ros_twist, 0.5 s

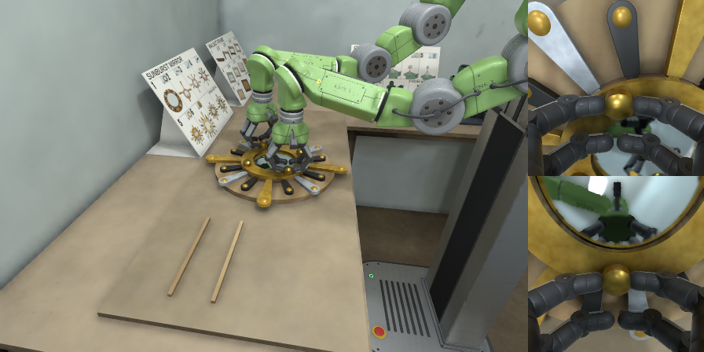R 593 -44 857, 5 -6 -100, 79 61 0, 19, tips 18 -17 130, 18 18 130, -18 9 127, -18 -9 127. L 489 95 857, 2 -6 -100, 98 17 1, 19, tips 19 19 131, 18 -16 131, -18 -9 129, -18 9 129. Base. Camera 420 865 1304, 15 -84 -52, -98 -17 0

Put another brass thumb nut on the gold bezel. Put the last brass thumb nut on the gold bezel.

right_twist: {linear: {x: -0.027, y: -0.005, z: -0.002}, angular: {x: 0.01, y: -0.01, z: -1.56}}
right_gripper: {position: 0.004}
right_thumb: {thumb_x: 0.000, thumb_y: 0.000, thumb_z: 0.000}
right_index: {index_x: 0.002, index_y: 0.000, index_z: 0.000}
right_middle: {middle_x: 0.000, middle_y: 0.000, middle_z: 0.000}
right_ring: {ring_x: 0.000, ring_y: 0.000, ring_z: 0.000}
left_twist: {linear: {x: -0.026, y: 0.010, z: -0.001}, angular: {x: 0.00, y: 0.00, z: -1.57}}
left_gripper: {position: 0.004}
left_thumb: {thumb_x: 0.000, thumb_y: 0.000, thumb_z: 0.000}
left_index: {index_x: 0.000, index_y: 0.002, index_z: 0.000}
left_middle: {middle_x: 0.000, middle_y: 0.002, middle_z: -0.002}
left_ring: {ring_x: 0.000, ring_y: -0.001, ring_z: -0.002}
cmd_vel: {linear: {x: 0.000, y: 0.000}, angular: {z: 0.000}}
